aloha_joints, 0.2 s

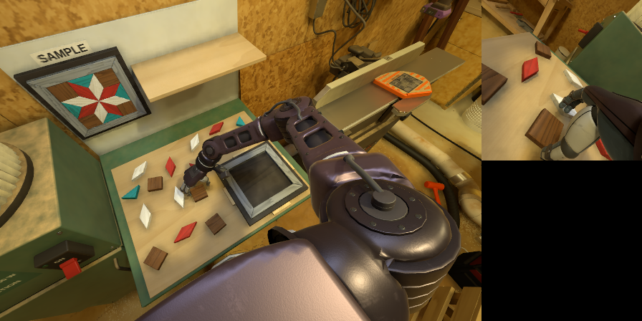R joints 62 34 -107 79 111 -29 -63, 441 -60 62, 0 0 -100, 6 100 0, 63, tips 12 1 104, 20 77 105, 5 77 105, -8 34 55, -17 33 50. Torso joints 760. Base. Head -32 58. Camera 110 -38 726, 45 -28 -85, -53 -85 0
[1.087, 0.596, -1.866, 1.385, 1.931, -0.501, -1.100, 0.78, 0.012, 0.001, 0.104, 0.020, 0.077, 0.105, 0.005, 0.077, 0.105, -0.008, 0.034, 0.055, -0.017, 0.033, 0.050, 0.760, 0.000, 0.000, 0.000, -0.557, 1.013]

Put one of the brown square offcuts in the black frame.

[1.055, 0.566, -1.852, 1.337, 1.935, -0.496, -1.116, 0.78, 0.012, 0.002, 0.105, 0.020, 0.077, 0.105, 0.005, 0.077, 0.105, -0.008, 0.034, 0.055, -0.017, 0.033, 0.050, 0.760, 0.000, 0.000, 0.000, -0.557, 1.013]
